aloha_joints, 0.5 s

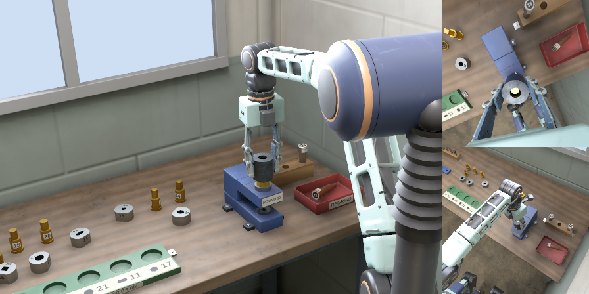R joints 35 37 29 65 -18 82 -169, 581 -189 169, 0 -1 -100, -33 -94 1, 53. Torso joints 269. Base. Camera -434 692 862, 73 -54 -43, -61 -79 -4
[0.608, 0.638, 0.503, 1.140, -0.307, 1.429, -2.949, 0.38, 0.269, 0.000, 0.000, 0.000]

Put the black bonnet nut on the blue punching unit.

[0.614, 0.644, 0.499, 1.197, -0.310, 1.368, -2.941, 0.31, 0.269, 0.000, 0.000, 0.000]
